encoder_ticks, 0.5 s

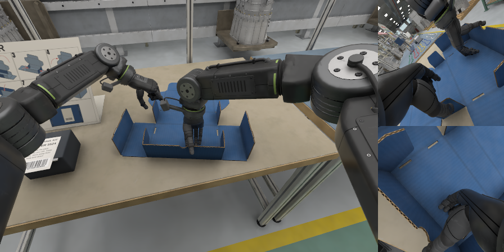R joints 105 11 -117 81 114 -72 56, 473 -2 36, -67 -5 -74, 74 7 -67, 73, tips 11 -12 102, 17 73 106, 3 75 105, -11 73 102, -23 75 92. L joints 86 29 -83 53 125 -73 -69, 624 126 87, 1 -13 -99, -6 99 -13, 34, tips 13 -13 104, 13 -83 106, 5 -37 62, -8 -33 55, -18 -32 50. Torso joints 600. Base. Head 0 45. Camera 130 0 474, 71 0 -70, 0 -100 0
3238,2175,717,2965,3348,1228,2685,73,11,-12,102,17,73,106,3,75,105,-11,73,102,-23,75,92,3024,2377,1103,2646,3469,1217,1263,34,13,-13,104,13,-83,106,5,-37,62,-8,-33,55,-18,-32,50,600,0,0,2048,2049,2557

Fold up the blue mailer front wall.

3227,2172,707,2965,3338,1240,2690,58,13,7,106,18,75,106,3,76,106,-11,73,102,-23,75,92,3018,2307,1116,2502,3476,1178,1195,32,13,-15,104,13,-85,105,6,-37,62,-8,-33,55,-17,-33,51,599,0,0,2048,2049,2557
